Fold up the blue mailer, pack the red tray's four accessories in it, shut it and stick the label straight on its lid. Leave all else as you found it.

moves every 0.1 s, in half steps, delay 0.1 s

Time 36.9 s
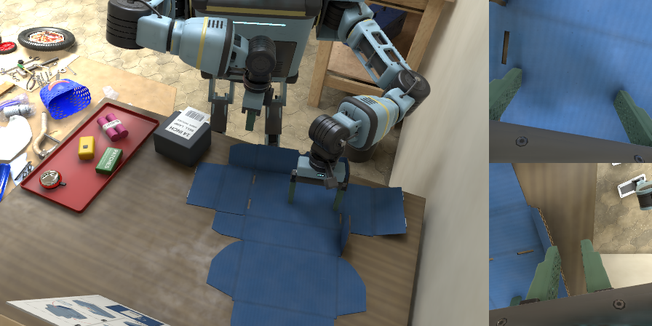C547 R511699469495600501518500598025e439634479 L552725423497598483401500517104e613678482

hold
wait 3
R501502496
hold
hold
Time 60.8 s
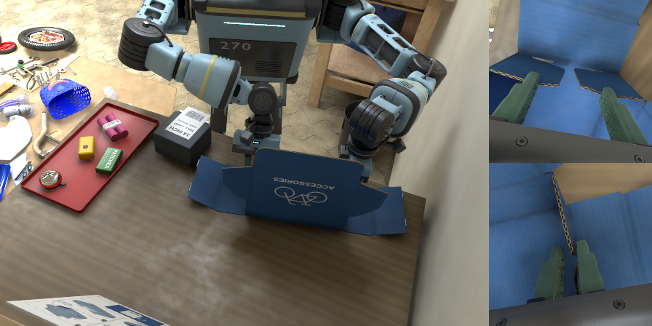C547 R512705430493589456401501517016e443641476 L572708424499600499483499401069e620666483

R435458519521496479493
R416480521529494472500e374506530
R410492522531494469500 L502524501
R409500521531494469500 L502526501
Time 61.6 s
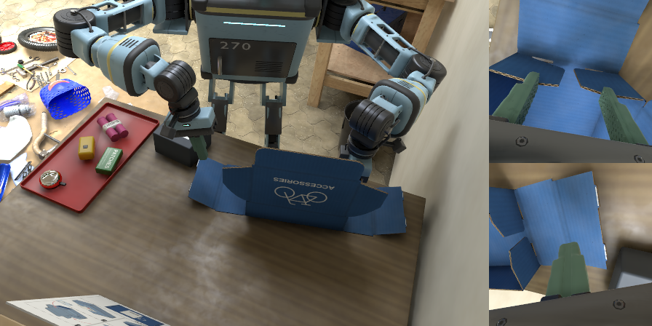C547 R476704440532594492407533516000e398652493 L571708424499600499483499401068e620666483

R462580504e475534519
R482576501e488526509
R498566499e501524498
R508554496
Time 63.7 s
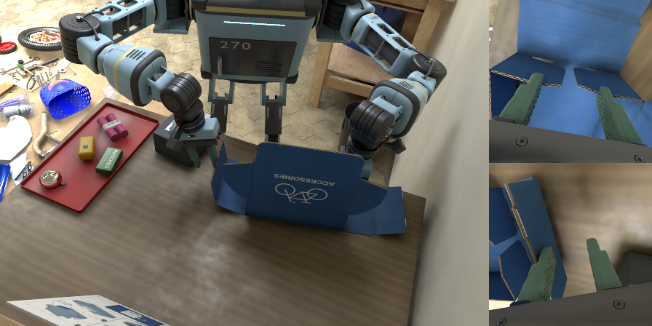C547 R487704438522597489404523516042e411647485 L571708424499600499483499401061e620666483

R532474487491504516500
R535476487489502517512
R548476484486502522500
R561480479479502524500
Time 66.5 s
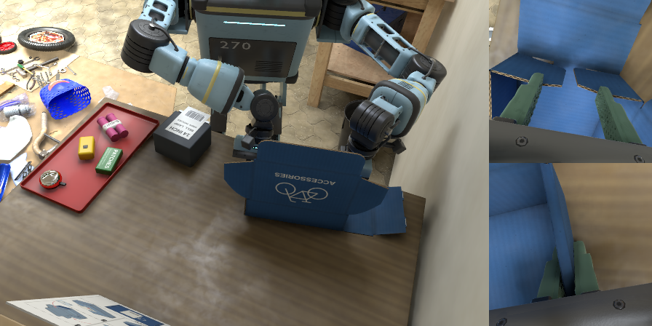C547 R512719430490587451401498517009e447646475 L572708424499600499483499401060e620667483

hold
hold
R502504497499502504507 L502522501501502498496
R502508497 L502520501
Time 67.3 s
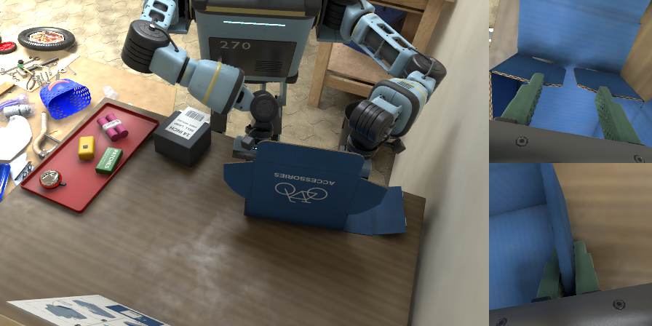C547 R512721430490586451401499517010e447647475 L571708424499600499483499401058e620667483

R501534498
R501538496
R501536496
R502534494496500505507
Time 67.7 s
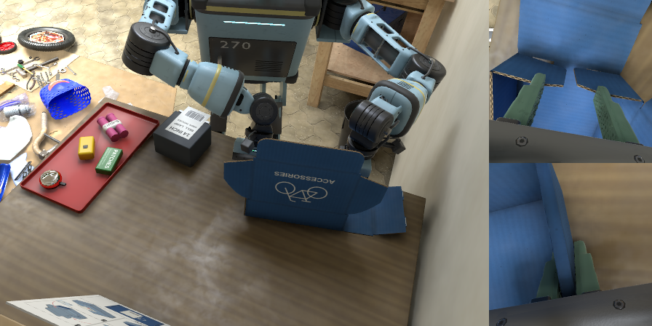C547 R512722430490588453402498518011e448648475 L571709424499600499483499401056e620667483

hold
hold
hold
hold
R502524494495500504490 L505492506
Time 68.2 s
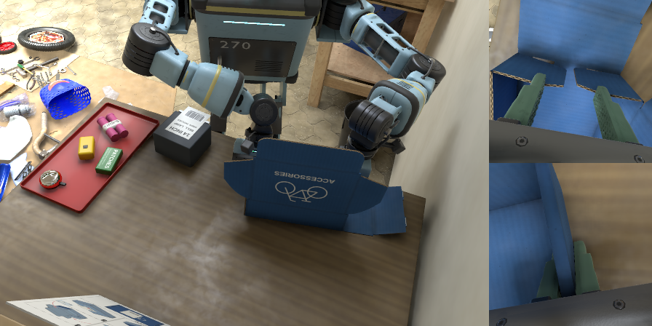C547 R512722430490588453402498517010e448649475 L571709424499600499483499401055e619667483

R502518494 L510468513500508500495
R502512494 L526458505495530506500
R498508493 L541468496494552511489
R485506493495498506500 L539482492492562514500
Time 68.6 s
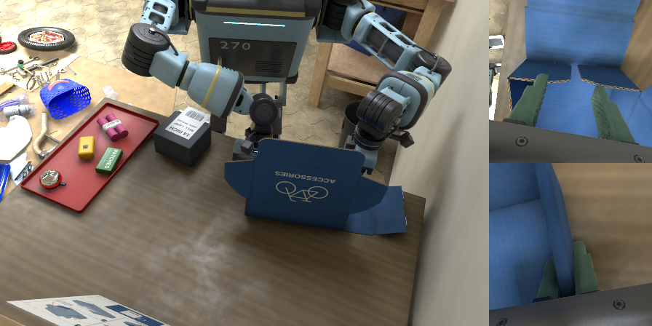C547 R512722430491588453401499517010e447648475 L578701426494600497457495410044e625664486

R470506493 L524494491490562513494e529498522
R453508492495496506500 L509500494490562513500e519500515
R442508491496494505500 L500498497490560513495e515506514
R436508489496492505500 L494498498489558514500
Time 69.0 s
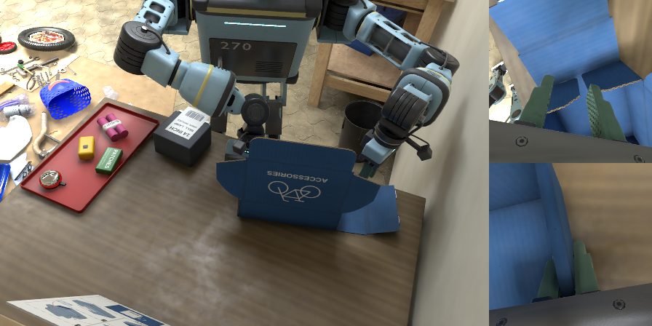C547 R502722429492587452401499514009e439647476 L580700425481598495422482439033e629665490

R434508490496492505500 L492500501490558513493
R436508492496492505500 L496500502490560513500
R439508491496492505500 L500504503490560513490
R449508491496494505500 L514516501490560513500
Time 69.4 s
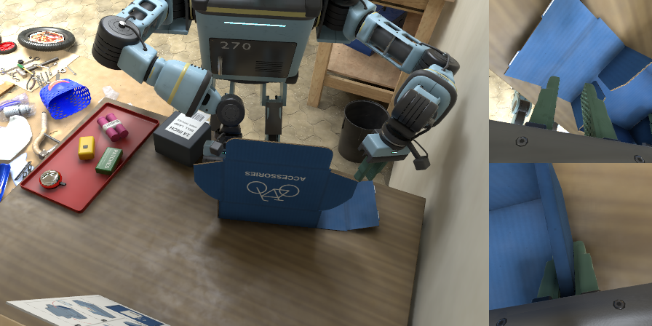C547 R490722427495587451400499509009e427646479 L579700425470595499406471481016e631667491

R460508492496496505500 L530532497489556512491
R476514495 L542560497491540508500e515520517
R490520497496498505500 L545582497496520505495e515524519
R494526498 L530584497
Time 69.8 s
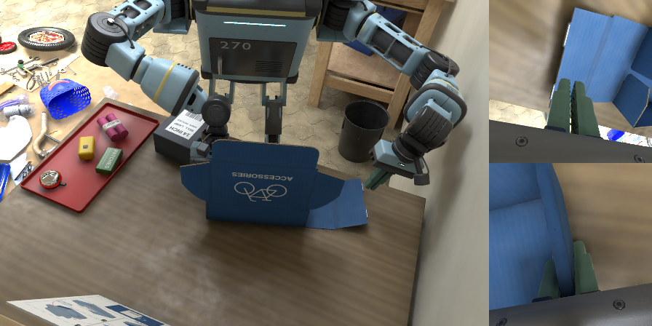C547 R487722427495588452400499508009e423646480 L588714425465594502407465506000e633672494

R494530498 L507578498
L494560498
L491544498
L495524496
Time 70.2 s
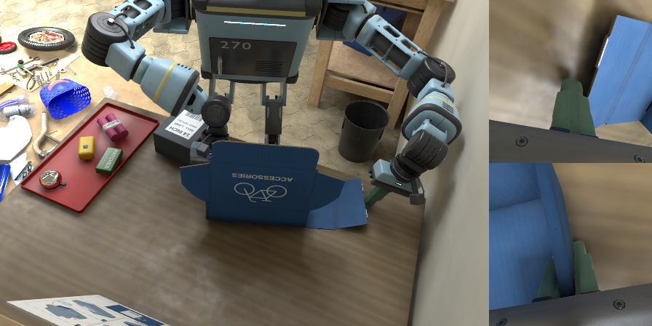C547 R487722427495588452400499508009e423646480 L588726425465594502407465506000e633677495

hold
hold
L492506494501502498500
L486502492
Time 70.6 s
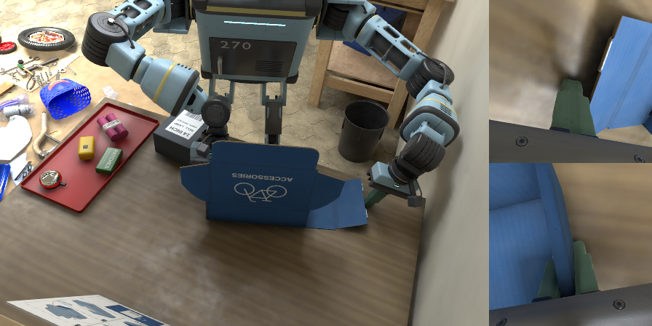C547 R487722427495588452400499508009e423646480 L587726425466594503406466507000e633677495

L480490493
L484476495
L484460498
L478452499500500500512
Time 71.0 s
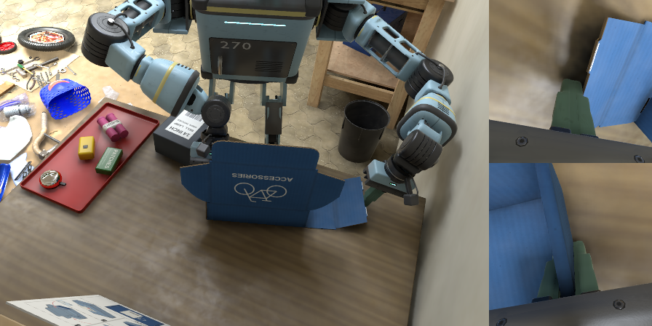C547 R487722427495588452400499508009e423646480 L583719425466594503406466507000e631676493

L473450499500500497500
L470450500499500492530
L464450498493498487500e493470487
L460454497487496485517
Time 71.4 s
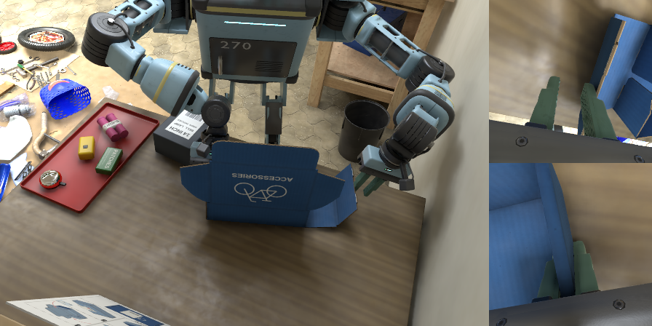C547 R487722427495588452400499508009e423646480 L577709425471596500404471507030e630671490

L462462497485496483500
L464470495487498485512
L466476495488498486500
L465478493487498485513
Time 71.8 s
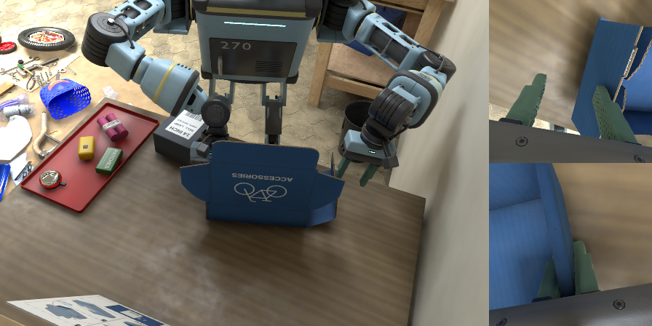C547 R487722427495588452400499508009e423647480 L569701425484598487401485508060e627666488

L450478492481498483500
L436480492475496481500
L428488495472498484500
L428498495472498491500
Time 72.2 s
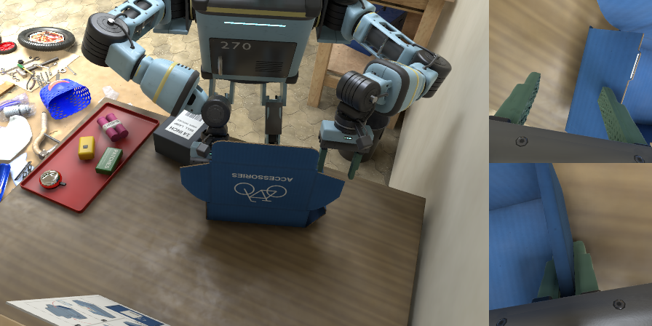C547 R487722427495588452400499508009e423647480 L557696424495596471400498508066e620664483

L438518496475498496500e477506487
L451536495478500499500
L468548493482500501500
L480554493486500502500
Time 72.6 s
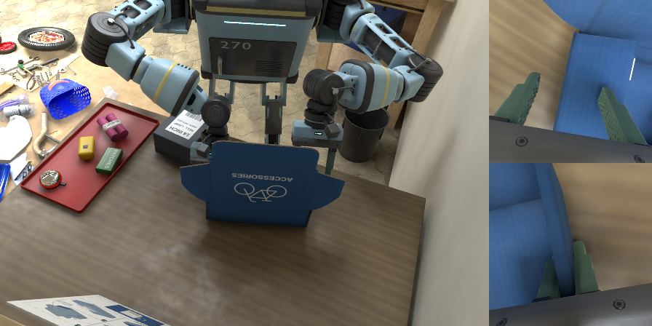C547 R487722427495588452400499508009e423646480 L546702424496589454400500507067e616667481

L493556492492500501500
L500556493496500499492
L505554494
L509552494501500498476
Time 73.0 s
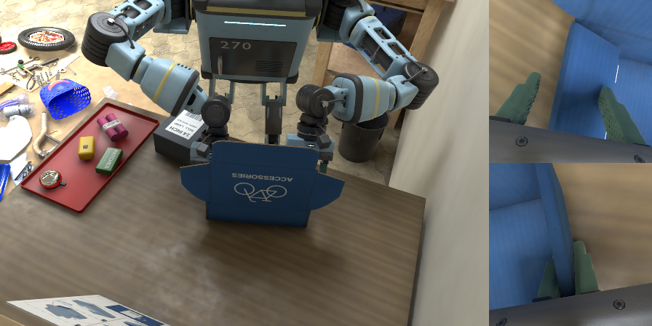C547 R487722427495588452400499508009e423646480 L544714424496586450400499507053e616673482

L511544496
L514536495501500498486e510508507
L505524496
L502514497501500498483
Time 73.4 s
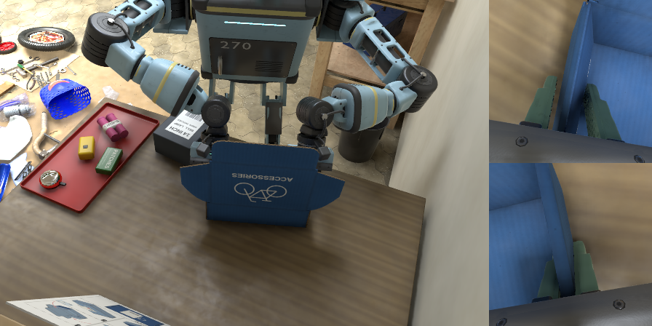C547 R487722427495588452400499508009e423646480 L545720424495586450400499508025e617676483

L508508496501500496500
L515504497500500493500
L514502495500498493494
L512500494501498496491
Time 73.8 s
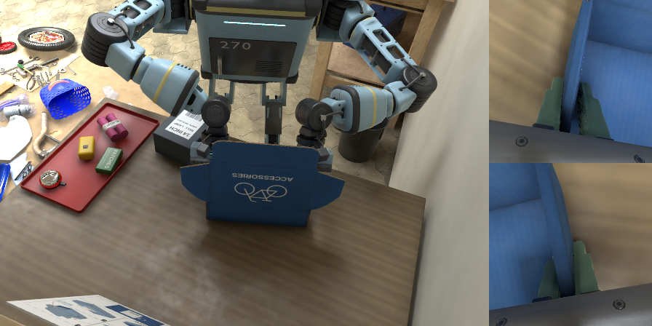C547 R487722427495588452400499507009e423646480 L546720424498587450400502508014e617676483

L509500494501498496492
L508500496501498496494
L508500496501500496494
L506500495499500494495
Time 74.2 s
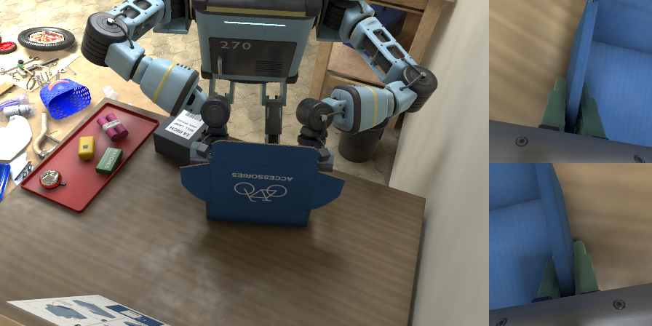C547 R487722427496588452400499507009e423646480 L547720424497587450400501508010e618676483

L506500495498498496495
L505500494500498497495
hold
hold
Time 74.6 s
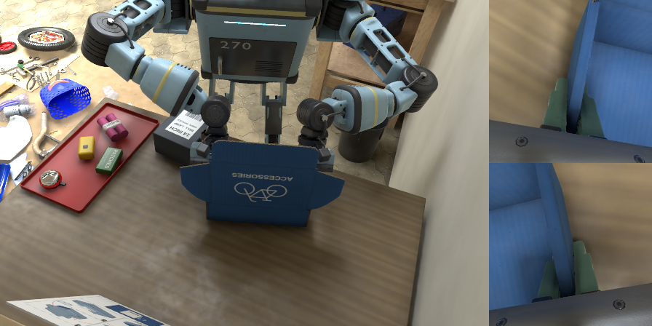C547 R487722427496588452400499507009e423646480 L547720424497587450400501508009e618676483

hold
L504502495501500496507
L504506495
L504514495
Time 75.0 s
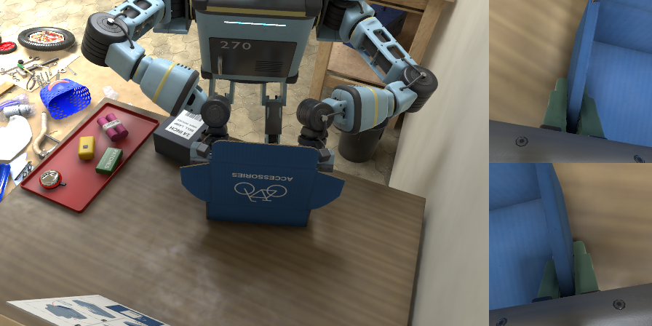C547 R487722427495588452400499507009e423646480 L547720424497587450400501508009e618676483

L504522495
L504530495
L505534496501498496507
L505534496
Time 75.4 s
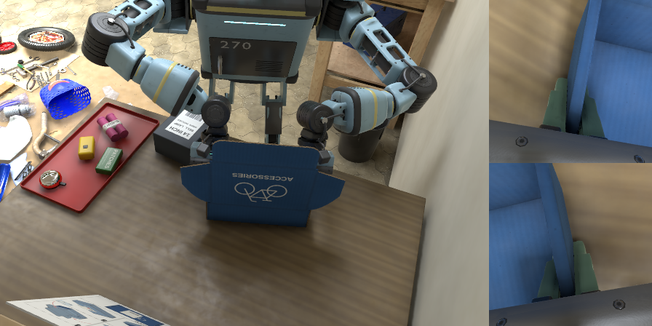C547 R487722427495588452400499507009e423646480 L547722424497586450400501508010e618677484

L505536496
L504536495
hold
hold
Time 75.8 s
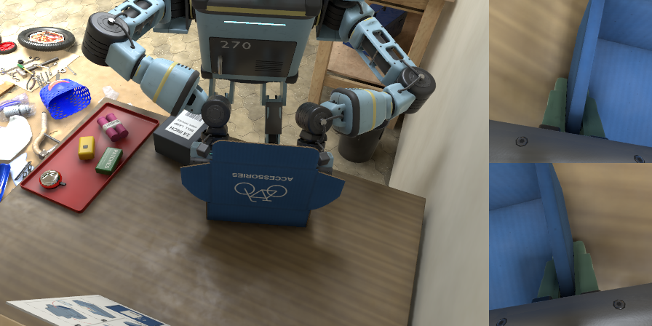C547 R487722427495588452400499507009e423646480 L547723424498587451400502507010e617678484

R499504494500500500500 L499504494500500500500
hold
hold
hold
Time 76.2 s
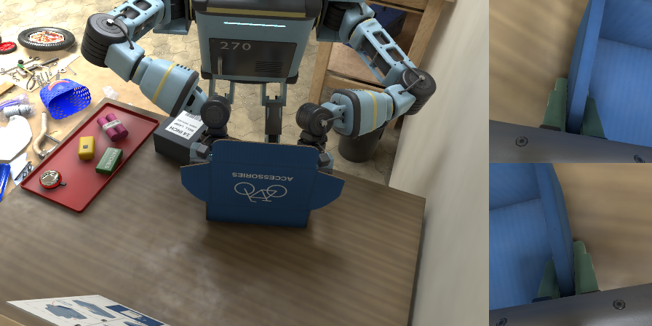C547 R487722426496588453400499507009e423646480 L547723423497587452400501507010e617678483

hold
R500500500500500500500 L500500500500500500500
hold
hold
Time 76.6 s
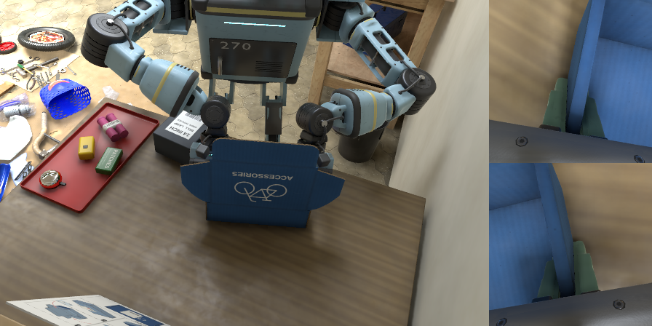C547 R487722426496588453400499507009e423646480 L547723423497588452400501507010e617677484

hold
R500502500502500501513 L501502498500500500513
hold
L500502500
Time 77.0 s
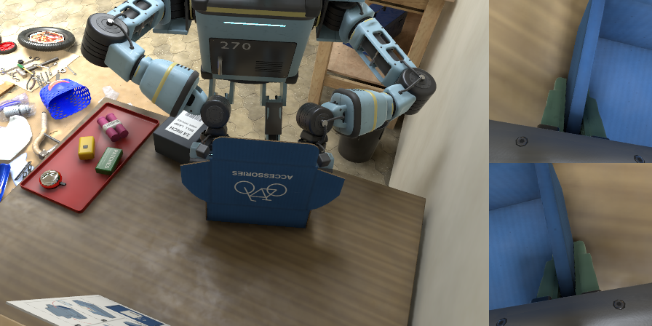C547 R487722426496588453400499507022e423646480 L547723423497588452400500507023e617677484

R500504500500500500500
R500506500 L500506500498500499500
R497522500496500502500 L503522500497500498500
R496536502494500505500 L504536501496500495500
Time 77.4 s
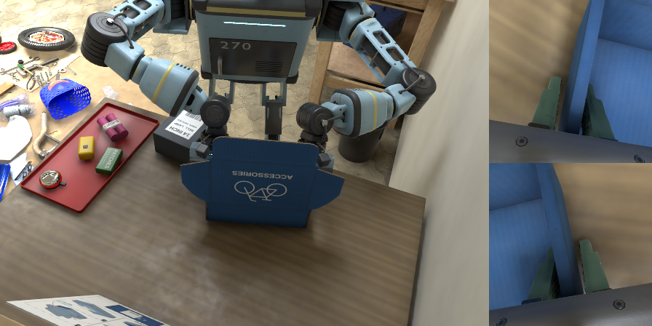C547 R487722426495587451400499507022e423646480 L547723423498587450400501507023e617678484

R495538504495498506500 L504538501
hold
hold
hold
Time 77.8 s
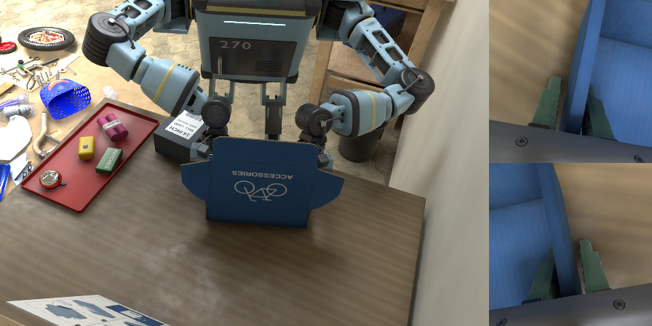C547 R487722426495588453400497507022e423646480 L547724423499588452400502507023e616678483

R496534502493500502500 L504534498
hold
R496530502 L503530500
R497508508 L504506505
R496478515492500504503 L504474511493500500503
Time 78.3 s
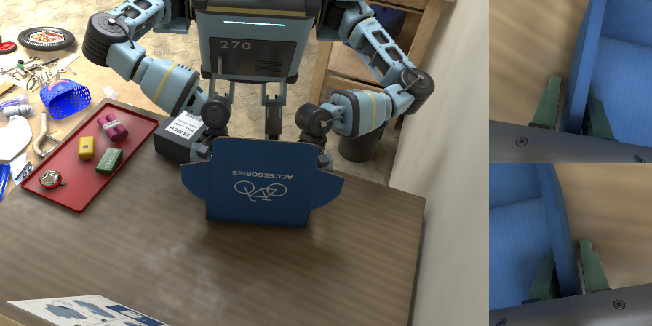C547 R487722426495588453400497507022e423646480 L547724424499588453400502507023e617678483

R499436517 L503434515
R500404520493502500504 L501402521493502500500e514452498
R492404527497508498500 L505398526501504498500e512444497
R479418527499520494500 L511402528508510496510e508446499
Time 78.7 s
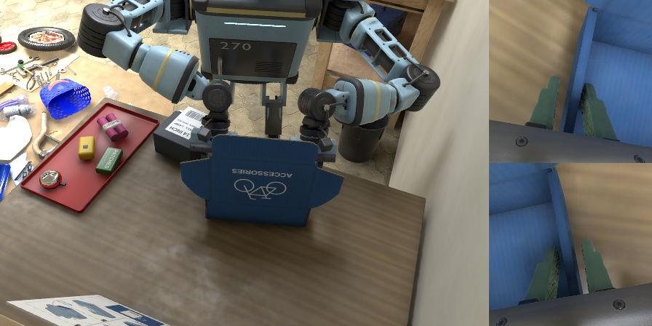C547 R486705432493587451400497510026e419637483 L548706429499587451400503509026e619669483

R459452527501538488500 L525408534522524491500e516446505
R441482531503554482500e463488522 L537418541534538488505e517444508
R435498533505562481500 L540428540537540488500
R435498533505562481506 L536436535534536488504e508450506
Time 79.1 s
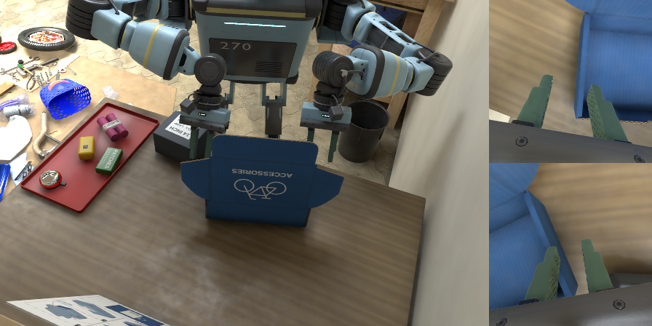C547 R476698438487588455408507539026e411633489 L554689435497594467405507529041e623658485

R434502537506562482500 L529452527529528492500e505450506
R435500539506562482513 L520464520520520493500e501454506
R437500540505562481500 L510480510511510496500e498470503
R436504544505562481509 L503498502
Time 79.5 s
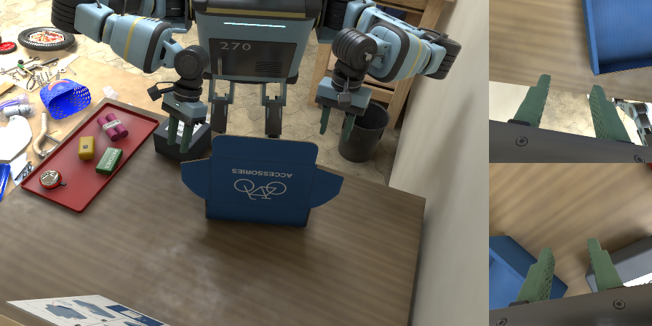C547 R460698448481593468443517581039e401634496 L560678441498599486413505548045e623648486

R436504544505564481500
R438506546507564480509 L500504500500500500500
R439502547505562481500
R438504548505562481510 L500500500
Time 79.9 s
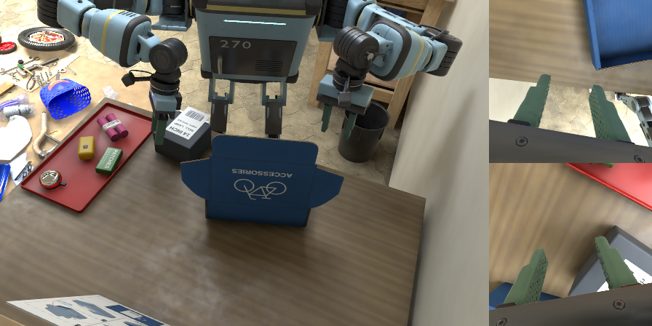C547 R446698458483596480491519598057e388637506 L560679441498599486413505548045e623648486

R438504548505562481500
R439504547506562482509
R439504547506562482500
R441504548505560481509
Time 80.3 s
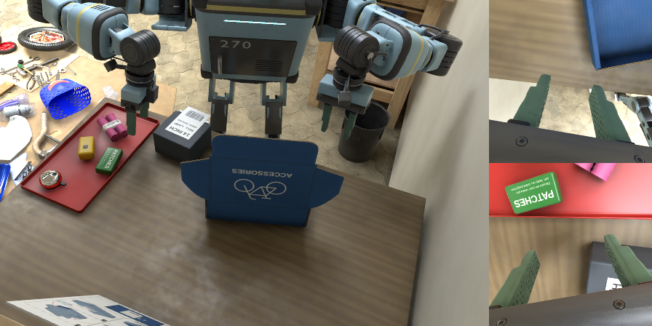C547 R432699468491599490539513591076e377644522 L560679441498599486413505548045e623648486

R441502548505560481500
R442502544505558484505
R452502536504548485500
R464502528504536488500
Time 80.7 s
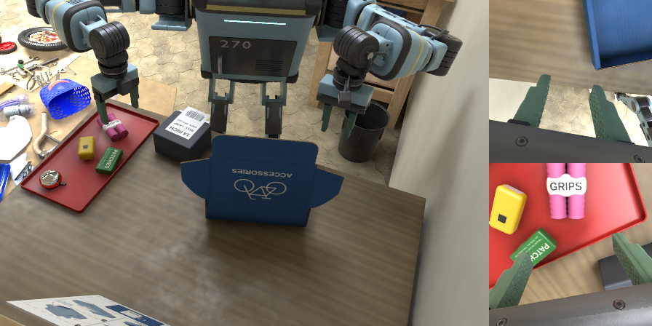C547 R421700477500600494572504569090e369651540 L560679441498599486413505548045e623649486

R481502515502520494500
hold
hold
hold
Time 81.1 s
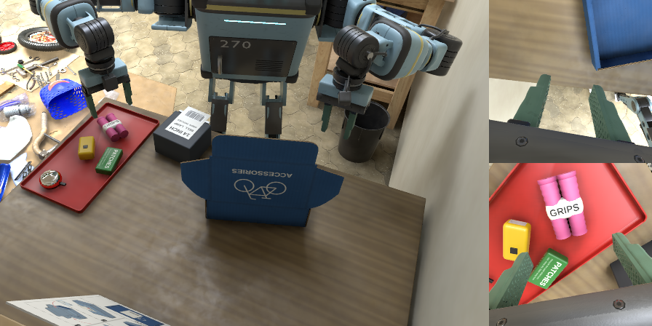C547 R418700480504600495580500559090e369653544 L560679441498599486413505548045e623649486

hold
hold
R497500500
L499500502
R499500502
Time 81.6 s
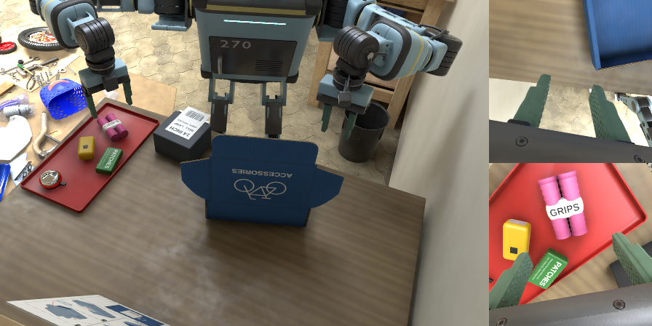C547 R417700480503600495580500560090e369653544 L560679441498599486413505548045e623648486

hold
hold
hold
R493518510497500498492
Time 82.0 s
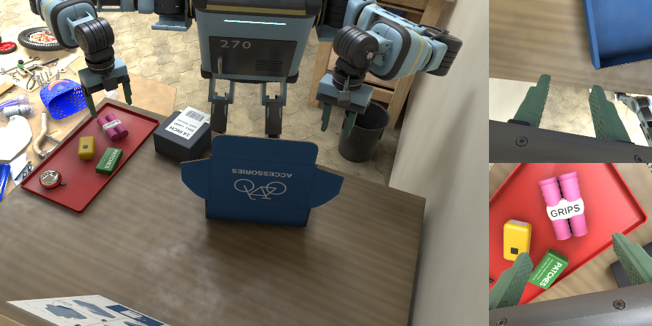C547 R417700481504600495580500560090e369653544 L560679441498599486413505548045e623648486

R485538519492498494500
R481558525489498492492
R481568525487498490492
R487566517490498493492
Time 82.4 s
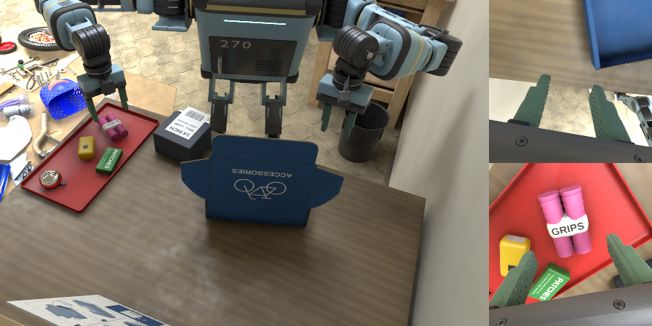C547 R414712485509599488580500561074e367659557 L560679441498599486413505548045e623648486

R494556508
R499546502 L501502498
R500534500
R500518500
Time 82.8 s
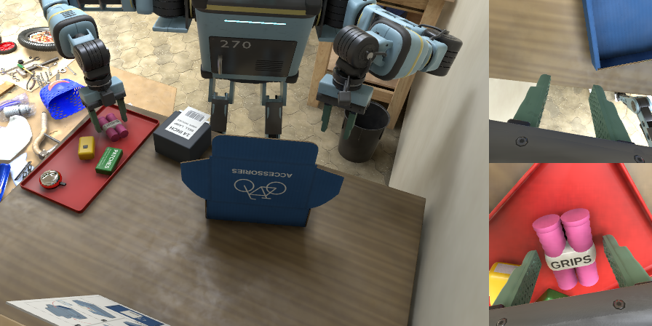C547 R413722486510598486579500561070e367661560 L560679441498599486413505548045e623649486

hold
hold
R502500501500500500492
hold
R500500500500500500492
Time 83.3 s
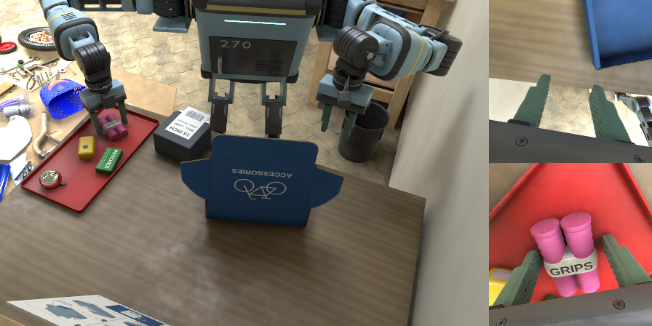C547 R413723486510598486579501561062e367661560 L560679441498599486413505548045e623649486

hold
R500500500500500500492
hold
hold
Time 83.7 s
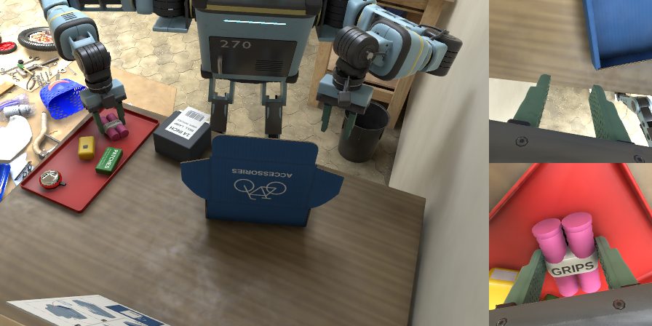C547 R413723486510598486579501561053e367661560 L560679441498599486413505548045e623649486

hold
R500472500500500500492
R500442500
R504414498500498500500
R516400492500494500500
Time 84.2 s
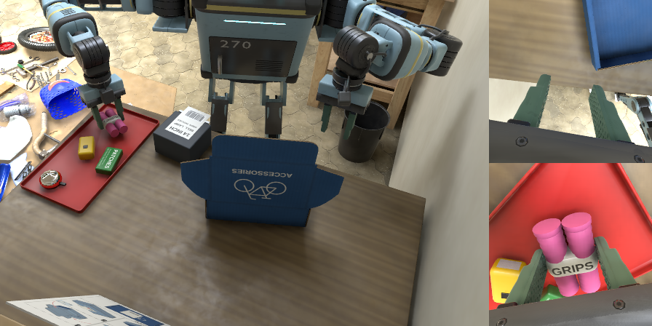C547 R413714486510598486579501561053e367660560 L560679441498599486413505548045e623649486

R547414478500486500500
R578442464503476500500
R598472454502470501500e517450385 Le501500498
R608494451500468500500
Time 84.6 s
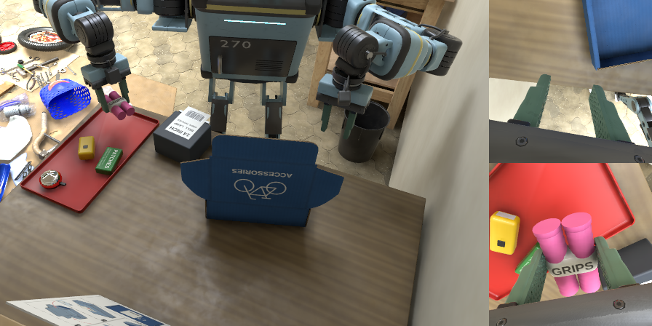C547 R429698479512599488568500574053e369652541 L560679441498599486413505548045e623649486

R608500451498466499500
R609502452500466497500
R609502450498468499500
R609502450500470500500e571472393
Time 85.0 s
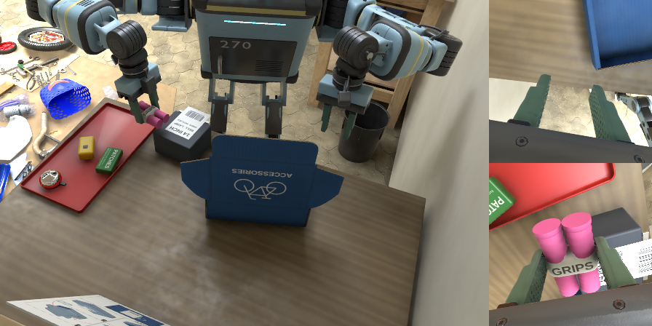C547 R449697470515599491550500587053e380644515 L560679441498599486413505548045e623649486

R609502450500472500500e581474401
R608502451498476499500e585480411
R608502451498482499500
R609500450498484499500
